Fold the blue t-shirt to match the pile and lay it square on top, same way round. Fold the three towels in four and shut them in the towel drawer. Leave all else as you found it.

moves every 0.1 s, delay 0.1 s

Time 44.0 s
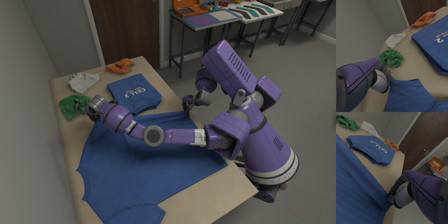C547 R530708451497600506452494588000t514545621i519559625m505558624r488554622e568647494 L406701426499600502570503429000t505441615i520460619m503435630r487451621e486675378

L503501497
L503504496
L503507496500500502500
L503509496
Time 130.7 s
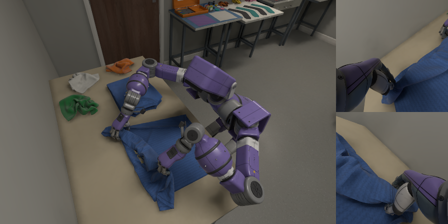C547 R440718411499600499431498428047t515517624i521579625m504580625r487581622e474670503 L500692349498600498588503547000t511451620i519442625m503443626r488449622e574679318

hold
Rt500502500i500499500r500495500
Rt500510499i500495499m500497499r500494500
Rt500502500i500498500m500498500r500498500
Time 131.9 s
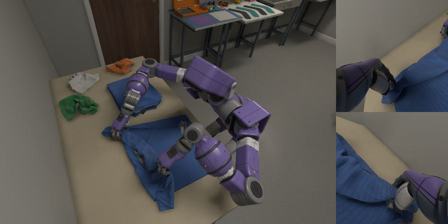C547 R440718411499600499431498428016t516537621i521564624m504571624r487569622e474670503 L500692349498600498588503547000t511451620i519442625m503443626r488449622e574679318

Rt500505499i500495500
Rt501511496i500491498m500494499r500496500
Rt501509497i500492498m500495499r500496500
Rt502516493i500488496m500493499r500496500
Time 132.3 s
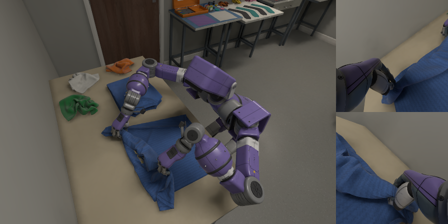C547 R440718411499600499431498428006t517542620i521560624m504565624r487565621e474670503 L500692349498600498588503547000t511451620i519442625m503443626r488449622e574679318

Rr500496500
Rt502523488i499483493m500492497r500496500
Rt502525487i499482493m500492497
Ri499481493r500497500
Rt503526486i498480492m501492497r501496500
Rm501491497
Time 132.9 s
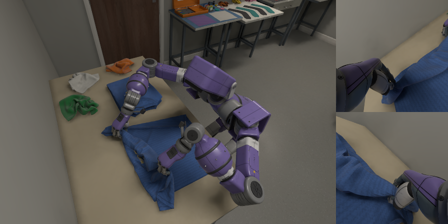C547 R440718411499600499431498428003t517543621i522560625m504561624r487561622e474670503 L500692349498600498588503547000t511451620i519442625m503443626r488449622e574679318

Rt503527486i499479492
Rr500497499
Rt503527485i500478491m500491496r500497499
Rt502529484i496478490m500490496r500496499
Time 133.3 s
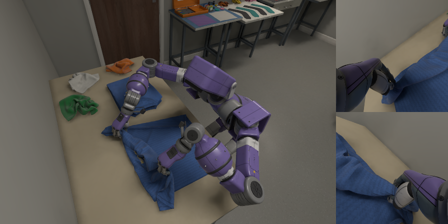C547 R440718411499600499431498428002t519543621i524560625m505560624r488559623e474670503 L500692349498600498588503547000t511451620i519442625m503443626r488449622e574679318

hold
Ri499477490
Rt504528485
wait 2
Rt504528484
Rr500497499
R500499500
R500497500
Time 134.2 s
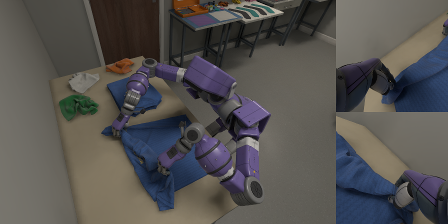C547 R440718411499600499431498428001t516543621i516560625m504559624r487557622e474670503 L500692349498600498588503547000t511451620i519442625m503443626r488449622e574679318

R501494501
R502491502
R503489504
R505488505500501500500
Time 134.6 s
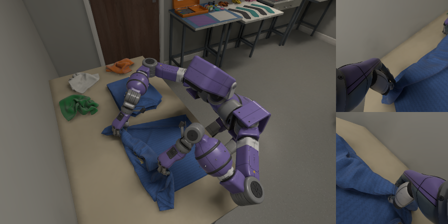C547 R440715411499600499431498428001t516543621i516561625m504559624r487557622e474670504 L500692349498600499588503547000t511451620i519442625m503443626r488449622e574679318

R507488507500503500500
R508489509500505500500
R509491511500506500500r501492497
R511492511500506500500
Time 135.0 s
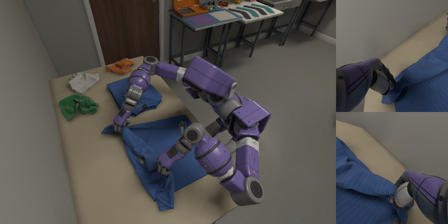C547 R443711414499600499428498430001t516543621i516560625m504559624r487558623e475668506 L500692349498600499588503547000t511451620i519442625m503443626r488449622e574679318

R512493511500506500500
R512495512501506500500
R512496511501505500500m501490495e504495508
R511496510500504500500e504496507
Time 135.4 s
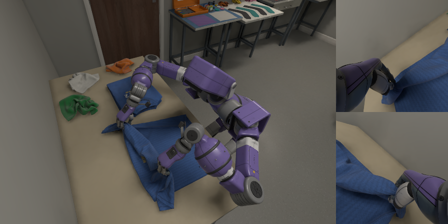C547 R446709419498600499423498436002t515543621i516560625m504560625r486560624e477667510 L500692349498600499588502547000t511451620i519442625m503443626r488449622e574679318

R511497508500504500500e503496505
R509498506
R508497504501502500500
hold
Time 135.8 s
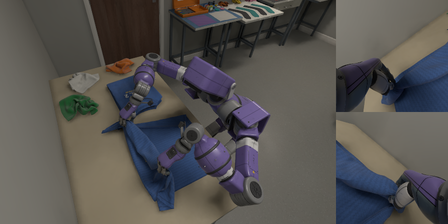C547 R449709422498600499420498440002t514544621i516560625m505561625r486564625e478666513 L499692349498600499588502547000t511451620i519442625m503443626r488449622e574679318

hold
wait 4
R506497501
R508497502
R510497503500501500500
